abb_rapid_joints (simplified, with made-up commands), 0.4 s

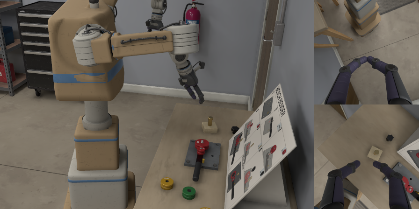R joints 100 11 -101 108 -70 -20 -109, 434 -58 1001, 40 18 -90, 41 -91 0, 31, tips 0 -24 146, 0 23 147. L joints -18 122 7 107 -68 38 84, 279 467 1066, -15 -20 -97, -82 58 1, 0, tips 0 8 145, 0 -5 146. Torso joints 570. Base. Camera 165 -1342 1599, 7 90 -43, 100 -7 1
T_ROB_R: MoveAbsJ [99.6,11.3,-101.4,107.9,-69.8,-19.6,-108.9], v10, fine, tool0;
T_ROB_R: g_MoveTo 30.9;
T_ROB_R: Set_thumb [0.0,-24.0,145.9];
T_ROB_R: Set_index [0.0,23.5,146.9];
T_ROB_L: MoveAbsJ [-18.3,122.2,6.6,107.3,-67.7,38.4,83.7], v10, fine, tool0;
T_ROB_L: g_MoveTo 0.0;
T_ROB_L: Set_thumb [0.0,8.3,145.3];
T_ROB_L: Set_index [0.0,-5.0,146.4];
Set_torso [569.5];
Set_base [0.0,0.0,0.0];

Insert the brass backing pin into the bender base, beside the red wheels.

T_ROB_R: MoveAbsJ [96.6,13.6,-103.7,98.0,-63.4,-19.1,-121.9], v150, fine, tool0;
T_ROB_R: g_MoveTo 30.6;
T_ROB_R: Set_thumb [0.0,-23.9,145.8];
T_ROB_R: Set_index [0.0,22.5,146.1];
T_ROB_L: Set_thumb [0.0,6.1,144.0];
T_ROB_L: Set_index [0.0,-1.7,144.4];
